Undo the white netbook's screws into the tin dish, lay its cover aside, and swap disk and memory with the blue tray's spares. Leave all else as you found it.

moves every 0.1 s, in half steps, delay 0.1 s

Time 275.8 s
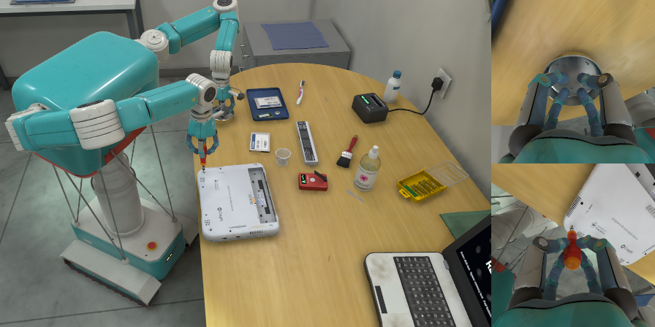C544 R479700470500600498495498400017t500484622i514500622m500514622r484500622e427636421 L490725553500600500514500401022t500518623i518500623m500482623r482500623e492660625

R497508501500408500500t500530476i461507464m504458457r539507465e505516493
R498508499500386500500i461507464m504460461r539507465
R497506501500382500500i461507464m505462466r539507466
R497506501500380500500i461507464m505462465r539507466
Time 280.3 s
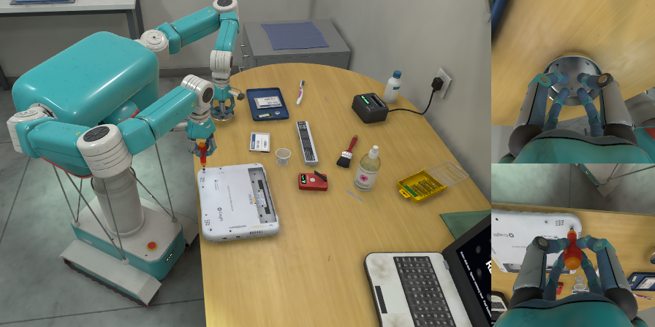C544 R478700471502600501564498577016t500484621i514500622m500514622r484500622e430648415 L490725553500600500514500401022t500518623i518500623m500482623r482500623e492661625

R502498501502618501500i461507464m504460462r539508466e497480507
R500498500499618502500i461507464m504460462r539508466
R500496500499618502500i461507464m504460462r539508466
R500498500500618500500i461507464m505460462r539508466e496476511
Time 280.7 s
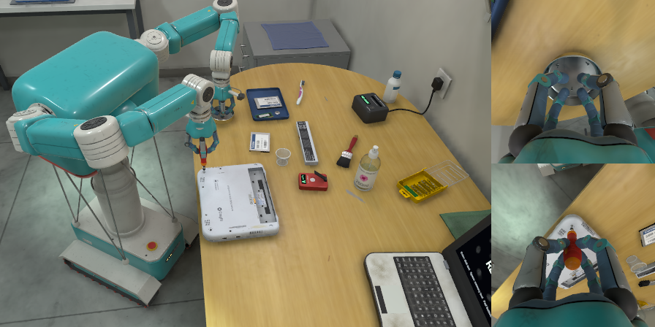C544 R479700470502600500600498500016t500484621i514500622m500514622r484500622e429644417 L490725553500600500514500401022t500518623i518500623m500482623r482500623e492660625

R500498500500618500500i461507464m505460462r539508466
R498496499500618500500i461507464m505460462r539508466
R498498499500618500500i461507464m505460462r539508466e496478511
R498500499499618502500i461507464m505460462r539508466
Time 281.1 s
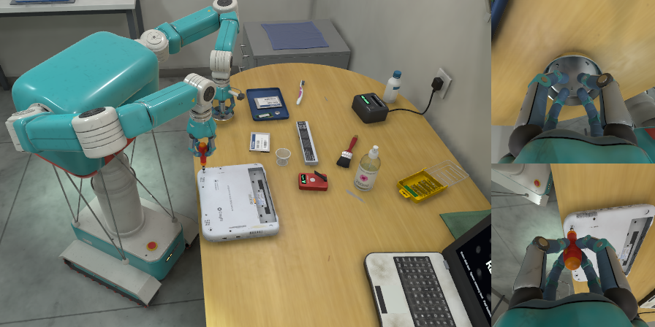C544 R479700470501600498564498424016t500484621i514500622m500514622r484500622e428639419 L490725553500600500514500401022t500518623i518500623m500482623r482500623e492661625

R498500499499610502500i461507464m505460462r539508466
R498504499500568500500i461507464m505461463r539508466
R498508499500518500500i461507464m505460463r539508466
R497508501500456500500t500527481i464508469m505463468r536509471e504508500
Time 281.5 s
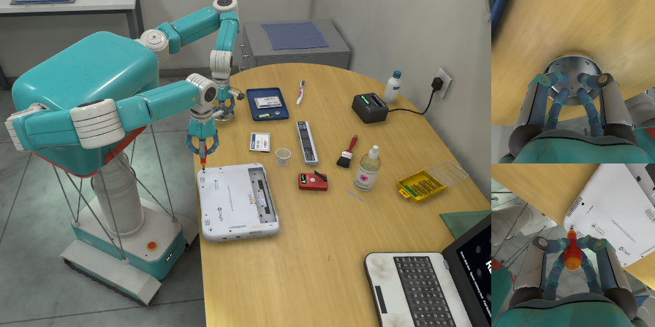C544 R479700470500600498497498400016t500484621i514500622m500514622r484500622e427635422 L490725553500600500514500401022t500518623i518500623m500482623r482500623e492660625

R499508502500408500500t500529477i461507464m505461463r539508466e504518491
R497508501500384500500i461507464m504460461r539508466e504526484
R498506499500380500500i461507464m504460461r539508466e506528485
R497506501500378500500t500529478i461507464m505461464r539508466
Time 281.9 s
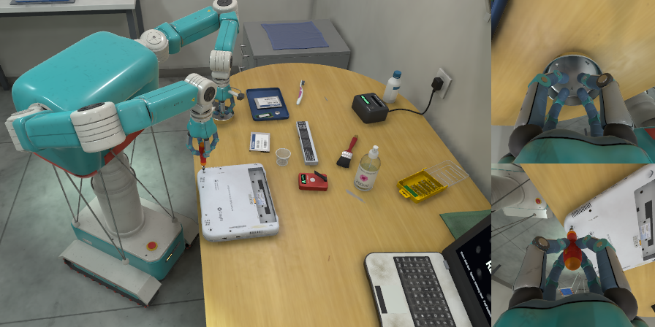C544 R479700470501600498547498412016t500485621i514500622m500514622r484500622e428638420 L490725553500600500514500401022t500518623i518500623m500482623r482500623e492661625

R497506501501378498500i461507464m505461464r539508466
R497504501501380498500i461507464m505461463r539508466e503526486
R496504500498380499500i461507464m505460463r539508466
R496504500498378499500i461507464m505460463r539508466
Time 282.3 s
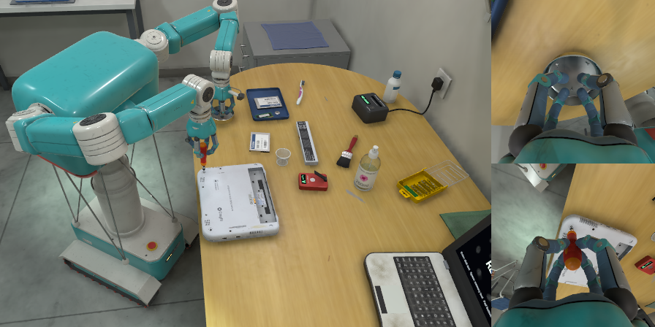C544 R479700471503600500598497480016t500485621i514500622m500515622r484500622e429643417 L490725553500600500514500401022t500518623i518500623m500482623r482500623e492660625

R498504499500378500500i461507464m505460463r539508466e504524491
R498504499500378500500i461507464m505461463r539508466
R496504499500380500500i461507464m505461463r539508466
R496504499498378499500i461507464m505460463r539508466
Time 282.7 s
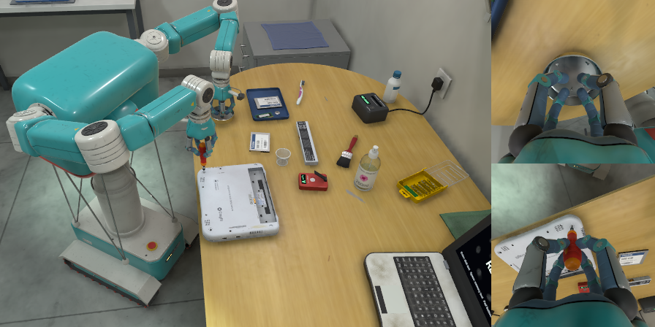C544 R478700471502600502578497562016t500485621i514500622m500514622r484500622e429647416 L490725553500600500514500401022t500518623i518500623m500482623r482500623e492660625

R496504499499380497500i461507464m505460463r539508466e504522495
R498504499501380498500i461507464m505461463r539508466
R499504497500378500500i461508464m505461463r539508466e504516500
R499504497498378499500i461508464m505460463r539508466
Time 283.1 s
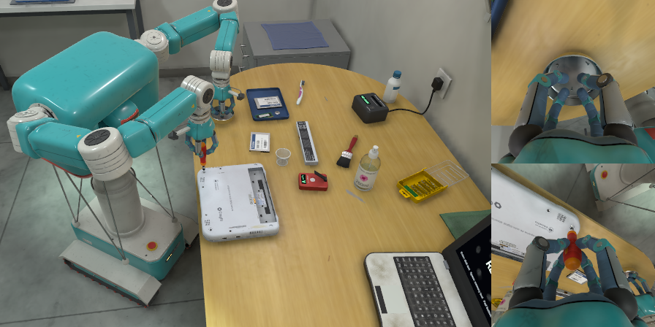C544 R478701471501600503503497600016t500485621i514500622m500514622r484500622e430652414 L490725553500600500514500401022t500518623i518500623m500482623r482500623e492661625

R499504497499380497500i461508464m505460463r539508466
R499504497501380498500i461508464m505461463r539508466
R501504498500380500500i461508464m505461463r539508466e506516502
R501504498498378499500i461508464m505461463r539508466
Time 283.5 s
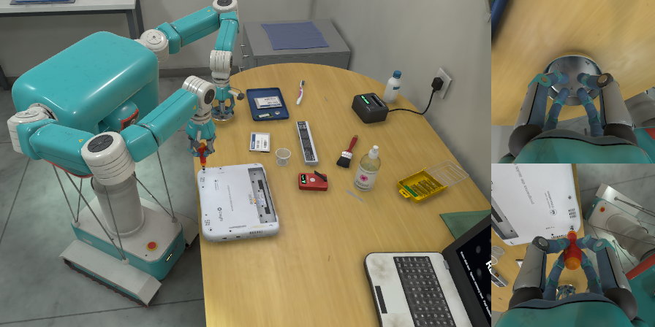C544 R478701470499600502426497567016t500485621i514500622m500514622r484500622e431656415 L490725553500600500514500401022t500518623i518500623m500482623r482500623e492661625

R501504498499378497500i461508464m505461463r539508466
R501504498501378498500i461508464m505461463r539508466
R500504500500388500500i461508464m505461463r539508466e505510504
R500504500498428499500i461508464m505461463r539508466
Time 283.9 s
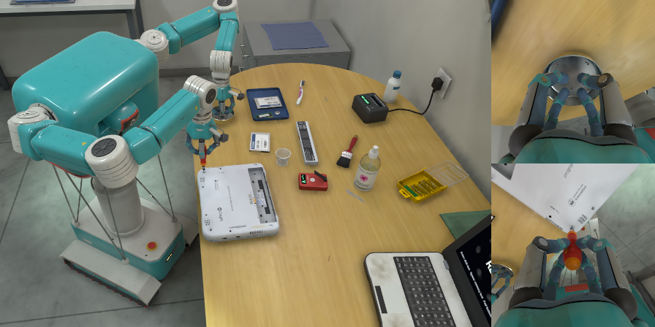C544 R478701470498600501401498485016t500485621i514500622m500514622r484500622e432658415 L490725553500600500514500401022t500518623i518500623m500482623r482500623e492661625

R500504500500470500500i461508464m505460463r539508466
R498504499500492500500i461508464m505460463r539508466
Ri461508464m505461463r539508466
Ri461508464m505461463r539508466
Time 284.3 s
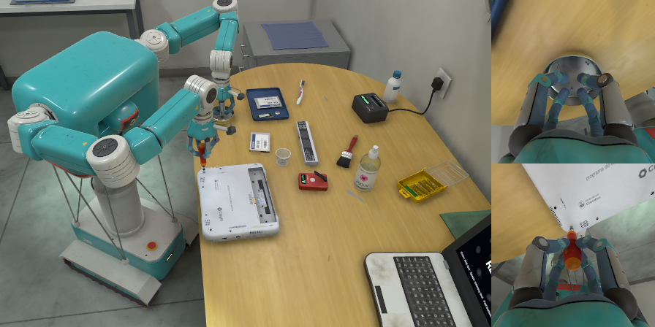C544 R478701470498600500411498455016t500485621i514500622m500514622r484500622e433658416 L490725553500600500514500401022t500518623i518500623m500482623r482500623e492661625

R500498500i461508464m505460463r539508466
R500494500500506500500i461508464m505460463r539508466
R497494501500546500500i461508464m505460462r539508466
R496494500500590500500t500527481i463508468m505462466r537509470
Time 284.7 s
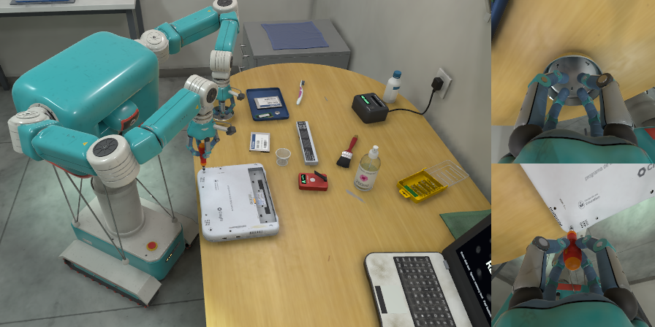C544 R478700470498600500408498461016t500484621i514500622m500514622r484500622e433658416 L490725553500600500514500401022t500518623i518500623m500482623r482500623e492661625

R497496501500612500500t500523485i469509476m506468475r531510478
R497496501500618500500t500525483i467508473m505465471r533509476e497484497
R497496501499618502500t500528480i463507468m504459460r536508471
R497496503499618502500t500530477i461507464m504457454r539508466
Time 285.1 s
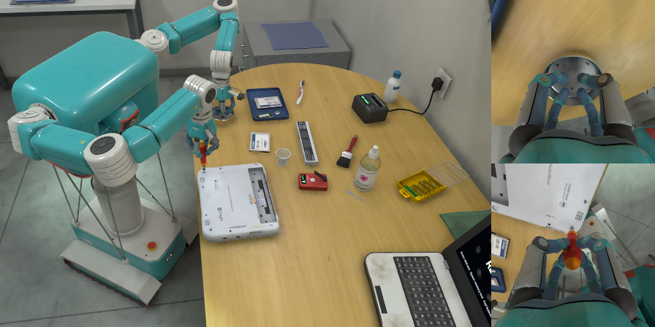C544 R478700470498600501409498541017t500484622i514500622m500514622r484500622e432656415 L490725553500600500514500401022t500518623i518500623m500482623r482500623e492660625

R499498504500618500500i461507464m504459459r539508466e494486498
R499498502500616500500i461507464m505461465r539508466
R497496501500618500500i461507464m505462465r539508466e496482500
R499496504500618500500i461507464m505460462r539508466
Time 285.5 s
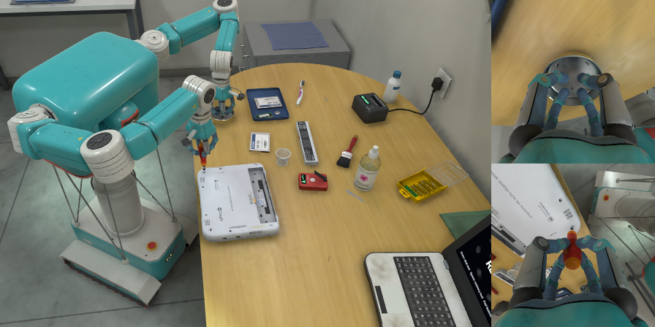C544 R478700470500600502472498596016t500484621i514500622m500514622r484500622e431653415 L490725553500600500514500401022t500518623i518500623m500482623r482500623e492661625

R499498504500618500500i461507464m504460461r539508466e495480502
R499500502501618503500i461507464m504460462r539508466
R500496500501618503500i461507464m505460463r539508466e496480505
R500496500500618500500i461507464m505460462r539508466
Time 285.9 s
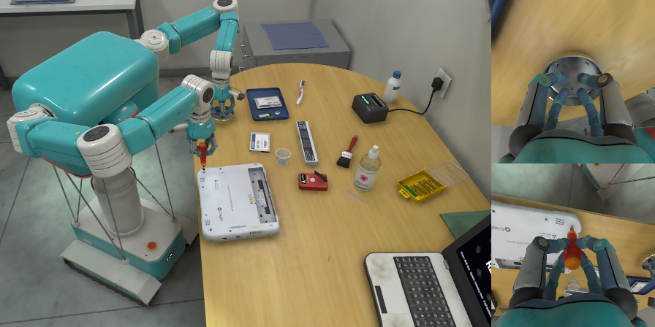C544 R478700471501600502556498583016t500484621i514500622m500514622r484500622e430649415 L490725553500600500514500401022t500518623i518500623m500482623r482500623e492661625

R501496503500618500500i461507464m505460462r539508466e496474509
R501498503500616500500i461507464m505460462r539508466
R499498502499618502500i461507464m505460462r539508466
R500498500499618502500i461507464m505460462r539508466
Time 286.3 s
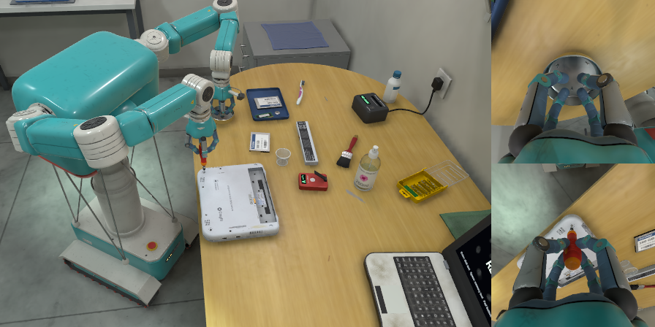C544 R479700471502600500599498511016t500484621i514500622m500514622r484500622e429644417 L490725553500600500514500401022t500518623i518500623m500482623r482500623e492660625

R500498500500618500500i461507464m505460462r539508466e496476511
R500496500500616500500i461507464m505460462r539508466
R498498499500618500500i461507464m505460462r539508466
R499498497500618500500i461507464m505460462r539508466e495476513
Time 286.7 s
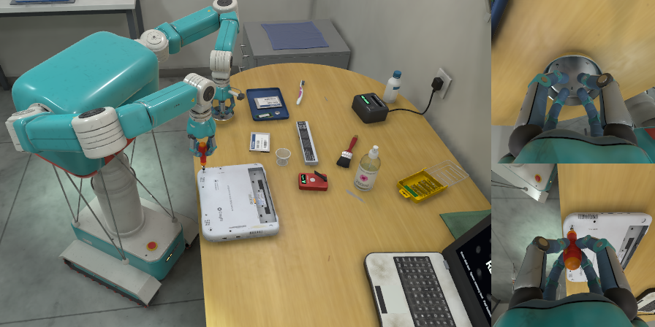C544 R479700470501600498573498431016t500484621i514500622m500514622r484500622e428640419 L490725553500600500514500401022t500518623i518500623m500482623r482500623e492661625

R496498499499618502500i461507464m505460462r539508466
R498500499499612502500i461507464m505460462r539508466
R498504499500572500500t500527480i464508469m505463467r536509471
R498506499500518500500t500526481i464508470m505464469r536509472
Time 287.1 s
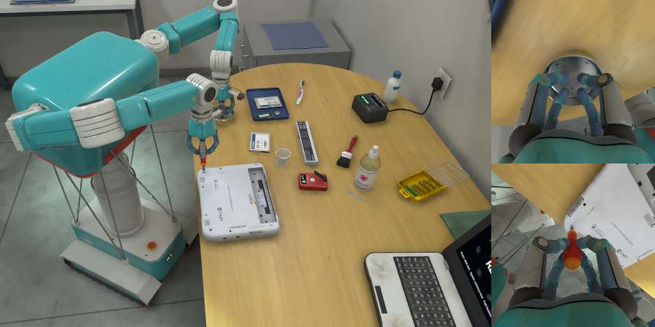C544 R479700470499600498500498400016t500484621i514500622m500514622r484500622e427635422 L490725553500600500514500401022t500518623i518500623m500482623r482500623e492661625

R497506501500456500500t500527481i464508469m505462466r536509471e503508497
R499506502500406500500t500530477i461507464m504459459r539508466
R499506502500384500500i461507464m504459459r539508466
R497506501500380500500i461507464m505461463r539508466e504526484
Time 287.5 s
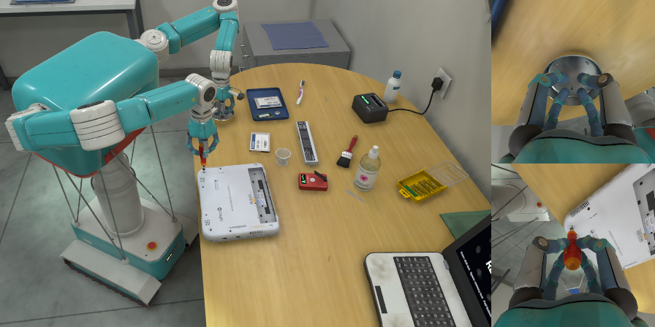C544 R479700470501600498538498408016t500484621i514500622m500514622r484500622e428636421 L490725553500600500514500401022t500518623i518500623m500482623r482500623e492661625

R497506501500380500500i461507464m505461465r539508466
R497506501500378500500i461507464m505461464r539508466
R497506501500380500500i461507464m505460463r539508466e503526486
R496506500501378498500i461507464m505460462r539508466
